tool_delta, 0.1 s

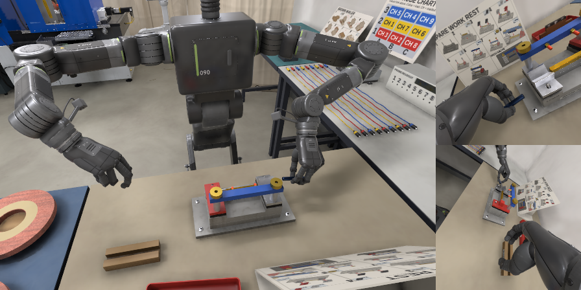R -279 451 418, 0 100 0, 98 0 -18, 40, tips 15 19 124, 23 74 125, 7 74 125, -10 40 66, -21 39 60. L 224 557 513, -19 98 -4, -18 1 98, 7, tips 15 -35 124, 24 -58 125, 6 -57 125, -10 -42 56, -22 -42 51. Base. Camera 638, -2 63 78, 100 3 0

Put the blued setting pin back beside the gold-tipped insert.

R500500500500500500501t500500500r500500500l500500500 L534500463506497501493t501488496i499505498m500506497r500500501l501501500 B500500500
